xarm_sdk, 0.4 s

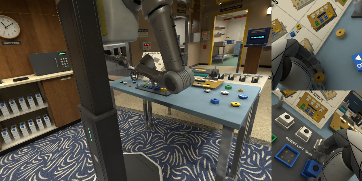R 378 -4 886, 0 0 -100, 100 2 0, 40, tips 14 23 134, 26 79 136, 7 80 135, -11 45 65. L 496 388 866, 0 0 -100, -87 50 0, 17, tips 16 -32 134, 26 -66 135, 7 -66 134, -11 -46 60. Base. Camera -352 -622 1196, 61 72 -33, 74 -66 -9
right.set_servo_cartesian([378.3, -3.8, 885.8, 180.0, 0.0, 91.1])
right.set_gripper_position(328)
right.move_thumb(14.1, 23.5, 133.9)
right.move_index(26.1, 79.1, 135.6)
right.move_middle(6.8, 80.1, 135.1)
right.move_ring(-10.8, 44.6, 64.9)
left.set_servo_cartesian([496.3, 388.2, 866.2, 179.9, 0.0, -119.9])
left.set_gripper_position(142)
left.move_thumb(15.6, -32.3, 133.5)
left.move_index(26.1, -65.8, 134.7)
left.move_middle(7.2, -65.8, 134.1)
left.move_ring(-11.1, -46.4, 59.9)
base.move(0.0, 0.0, 0.0)

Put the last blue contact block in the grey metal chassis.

right.set_servo_cartesian([381.6, -46.6, 938.9, 180.2, -0.1, 88.3])
right.set_gripper_position(352)
right.move_thumb(14.1, 21.3, 133.9)
right.move_index(25.4, 80.7, 135.6)
right.move_middle(6.6, 80.8, 135.4)
right.move_ring(-10.8, 43.3, 70.5)
left.set_servo_cartesian([496.4, 388.5, 866.2, 179.9, 0.0, -119.9])
left.set_gripper_position(21)
left.move_thumb(11.6, -51.2, 127.5)
left.move_index(23.1, -54.8, 130.7)
left.move_middle(7.2, -58.8, 130.9)
left.move_ring(-11.0, -46.4, 59.9)
base.move(0.1, 0.1, 0.0)
